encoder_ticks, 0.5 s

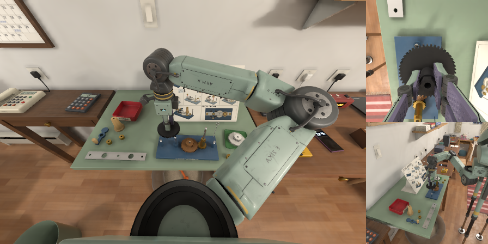R joints 56 105 -69 127 -65 97 -13, 565 69 148, 0 0 -100, 100 -2 0, 20. Torso joints 576. Base. Head 1 49. Camera 234 1 542, 66 1 -75, 1 -100 0
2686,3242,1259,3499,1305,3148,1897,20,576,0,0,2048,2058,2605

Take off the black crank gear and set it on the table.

2469,3228,1101,3325,1196,3082,1904,11,576,0,0,2048,2057,2605
